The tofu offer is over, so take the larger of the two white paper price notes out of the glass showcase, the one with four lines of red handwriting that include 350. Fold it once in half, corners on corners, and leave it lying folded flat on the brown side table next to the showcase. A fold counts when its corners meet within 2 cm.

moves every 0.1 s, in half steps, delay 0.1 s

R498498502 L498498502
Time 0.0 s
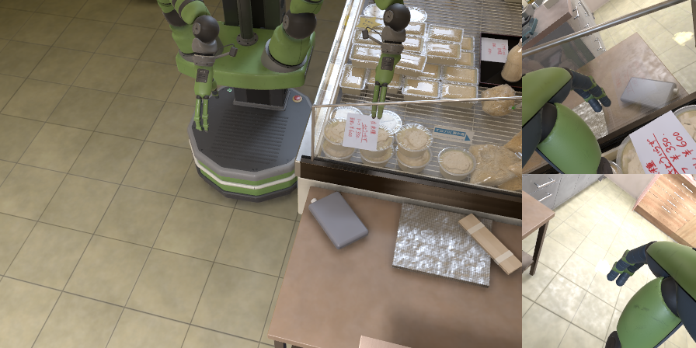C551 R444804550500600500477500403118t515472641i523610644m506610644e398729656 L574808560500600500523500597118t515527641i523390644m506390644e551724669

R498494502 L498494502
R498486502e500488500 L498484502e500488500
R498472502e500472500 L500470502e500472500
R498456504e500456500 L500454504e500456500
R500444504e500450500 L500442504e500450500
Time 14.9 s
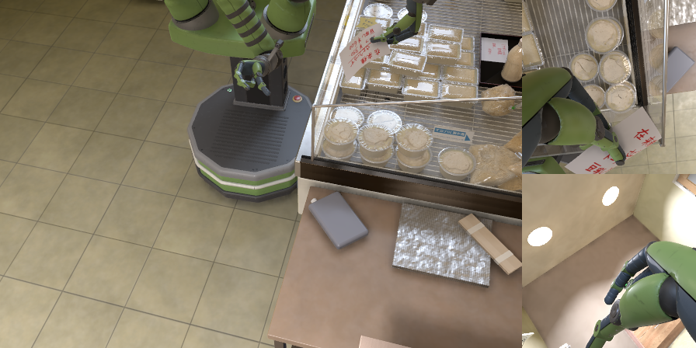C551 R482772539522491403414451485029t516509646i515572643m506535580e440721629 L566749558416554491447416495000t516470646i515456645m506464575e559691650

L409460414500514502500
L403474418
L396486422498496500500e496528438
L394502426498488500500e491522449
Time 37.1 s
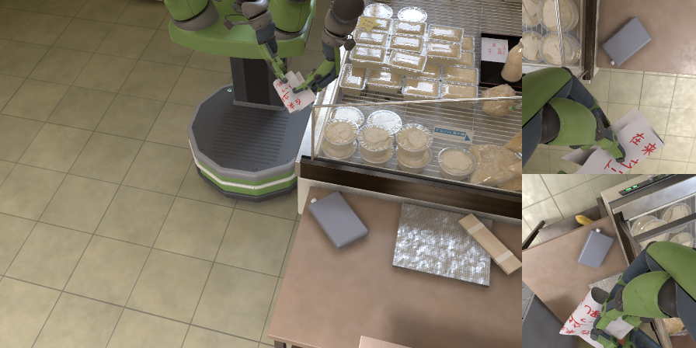C551 R501752527542534416509591541000t517536646i516550645m506534571e403726616 L511755519421553469450415481000t516467647i516451642m507466575e553698628

Lt499488499i501510497
Rm500501497 Lt499487499i501510496m500500496
Rm500501497 Lt499486499i501511496
Lm501500496
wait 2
Lm500500496
Rm500501497
hold
Lm501500496
Rm501501498
hold
Lm500499496
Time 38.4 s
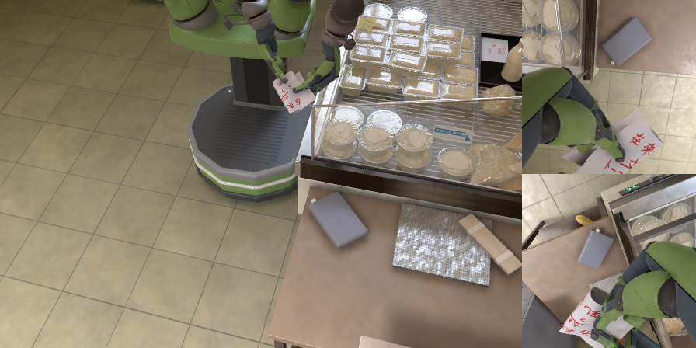C551 R501752527542534416509591541000t517536646i516550645m507535568e403726616 L511755519421553469450415481000t516467647i515452642m506465569e553698628

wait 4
R500498502498500498500 Lt500488499i502509496m501500498
R502498502 Lt499496500i501503499m500500502
R504498502 Lt499504500i500495501m500502508
R508498502498500498500 Lt498508500i499492501m500501506
R512498503496502496500 Lt498509499i499492501
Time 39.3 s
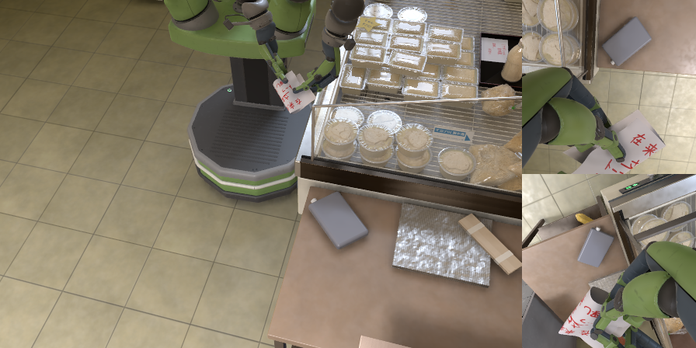C551 R502752527542533415509591540000t517536646i516550645m507535568e403726616 L511755519421553469450415481000t517467647i516450643m506465571e553698628

R512498501494502496500 Lt498506500i499496501m500500503
R508498502 Lt499502500
R502498502498500498500
Lm500500503
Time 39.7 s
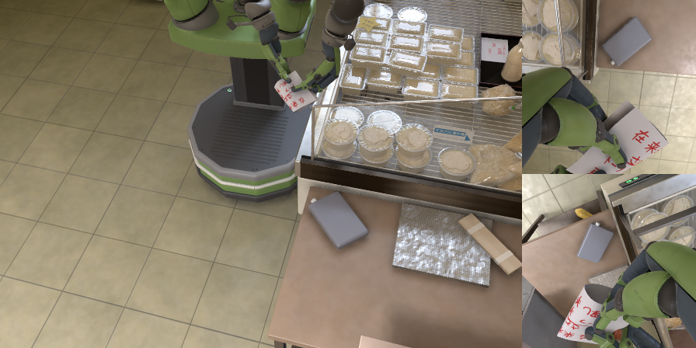C551 R504752526542530414512592538000t517536646i516550645m507535568e404726616 L511755519421553469450415481005t516474647i515443644m506466575e553698628

hold
hold
Lt498497500i500504500m500500506
Lt498495500i500506500
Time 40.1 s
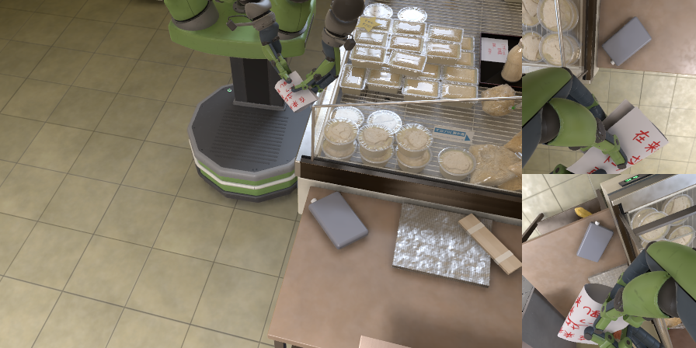C551 R504752526542530414512592538000t517536646i516550645m507535568e403727616 L511755519421553469450415481005t516474647i515443644m506467576e553698628

Li500507499
Lt499496499i500507499
Lt499497499i500506499
Lt499496499i500505500
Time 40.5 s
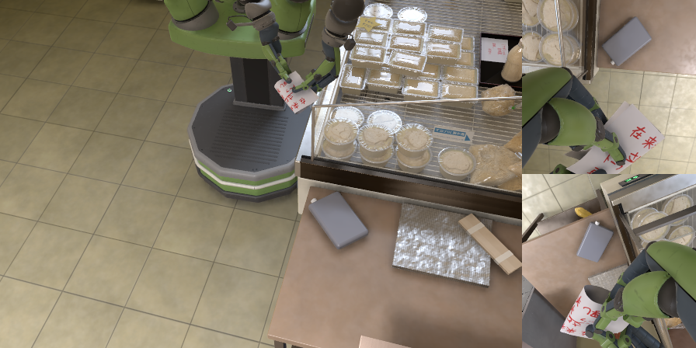C551 R504752526542530414512592538000t517536646i516550645m507535568e403727616 L511755519421553469450415481000t516470646i515450644m506467579e553698628

Lt499495499i500505500
Lt498495499i500505500
Lt498495499i500507499
Lt499497500i501505498
Lt499491500i502511495m501500498
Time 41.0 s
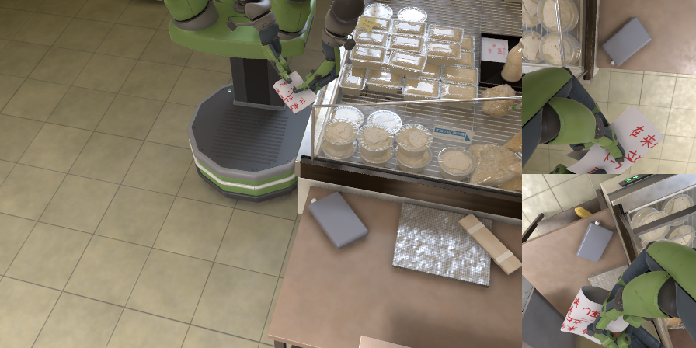C551 R504752526542530414512592538000t517536646i516550645m507535568e403727616 L511755519421553469450415481000t516468646i515453645m506466580e553698628

Lt499484499i503516492m501500496
Lt499482498i503518491
Lm500500496
Lt500483498m500500496
hold
Lm500500496
hold
Rt499516498m500501498 Lm500500496
R498496502t499507500i501491495m500500501
R498494502t498490501i499507498m500500505 Lm500500496
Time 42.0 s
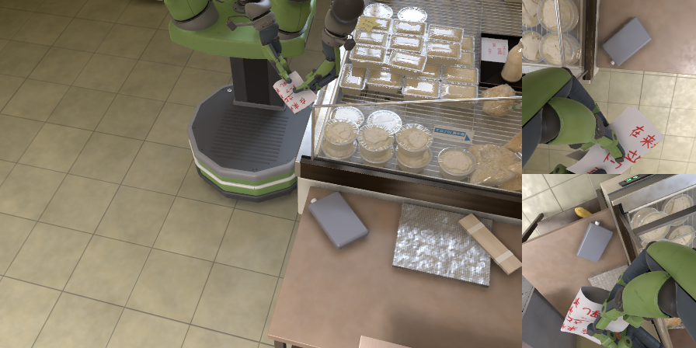C551 R504752526542530414512592538000t517536646i516550645m507535568e403727616 L511755519421553469450415481000t516467646i514453645m506465576e553698628

R498492500t498479501i499517499m500497508
R496492504t498476500i500518499m500499510
R487490517i500513500 Lm500500496
R476486533t498493499
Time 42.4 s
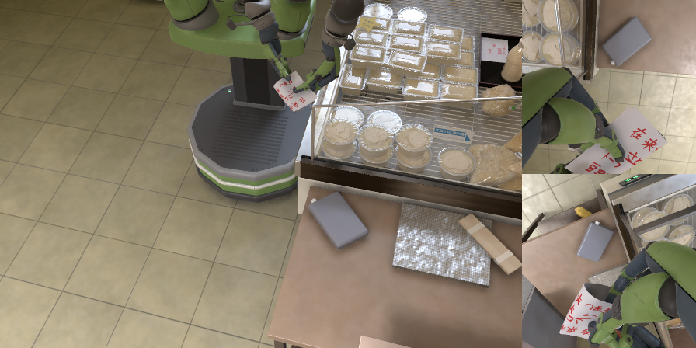C551 R504751526542530414512592538017t516517647i515566644m506532577e404727616 L511755519421553469450415481000t516467646i514453645m506465575e553698628

R463484546498498500500
R457488550494496498500m500501502 Lm500500496
R451498547488490495500
R448508539483482491500
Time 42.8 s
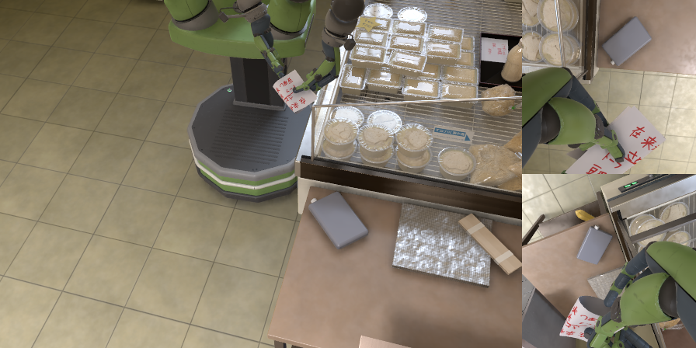C551 R498749533543528414512593536021t516515647i515569643m506532579e395723619 L511755519421553469450415481000t516467646i514453645m506465574e553698628

R450520527477476491500m501501502e393516514 Lm501500496
R455526513473472488500e399532508
R462530502471470488500
R466532492471470488500m500501502
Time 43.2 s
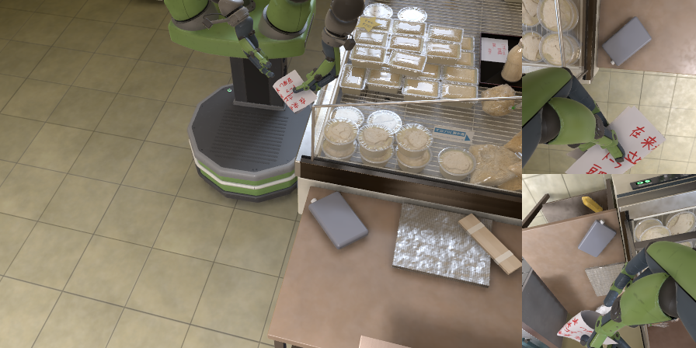C551 R491752537556513418513596524020t517515647i515569643m506533579e378723622 L511755519421553469450415481000t516467646i514453645m507465574e553698628

R471530488473472488500 Lm500500496
R477526489477476489500
R484516493484484493500
hold
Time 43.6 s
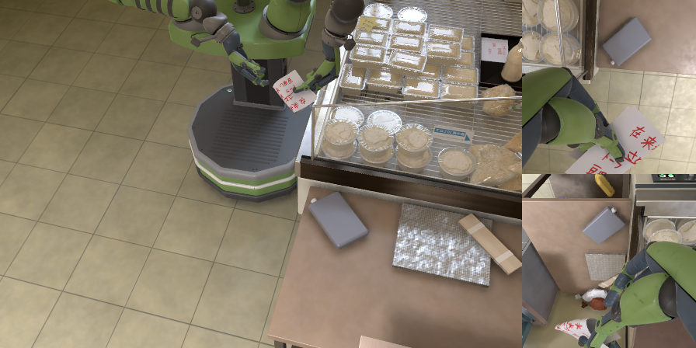C551 R487756535569496428517598512021t516515647i515569643m506533579e365732622 L511755519421553469450415481000t516467646i514453645m507465573e553698628

Rt499498499m500501502
hold
hold
hold
R494498498504490502500t499503499i500498500 L496498508
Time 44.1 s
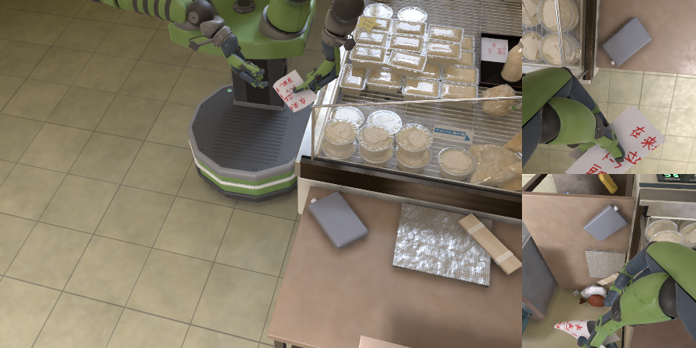C551 R486757535570495429517598510020t517516647i515569643m506533580e363734621 L511755519421553469450415481000t516467646i514453645m506465573e553698628

R488500491508478506500t499504499i500496500 L493498514
R485500489512468509500 L490496525
R487500489511464511500i500496500 L486496533
R499498490511464511500t498500499i500499500 L486496539
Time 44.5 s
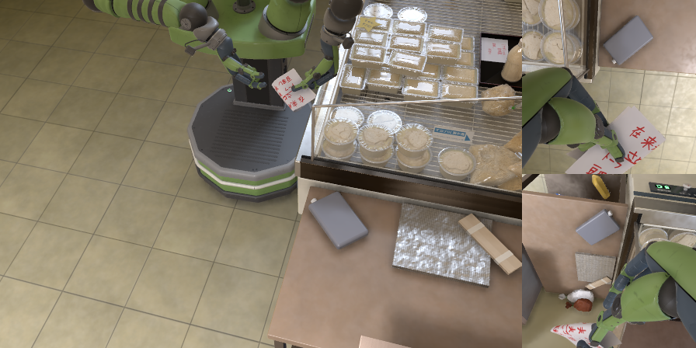C551 R485757534579501438512598517012t517522647i515565643m506534580e362741619 L510755521421553469451415481000t516467646i514453645m506465573e553697629

R511496489511466511500t498497499i500497500 L486498539
R526494498510474509500 L488498533
R536490508506484506500t499496499m500500502 L490498525
R527490512
